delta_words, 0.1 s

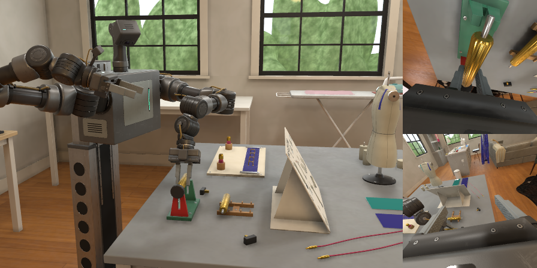R -195 136 1183, 95 32 -4, -3 -2 -100, 110. L -70 489 1382, -7 90 -43, 99 0 -17, 27. Camera 1326, 0 22 98, 100 1 0

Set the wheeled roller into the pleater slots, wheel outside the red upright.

R away 1 L left 1 down 10 away 1 tipnear 1 close 11
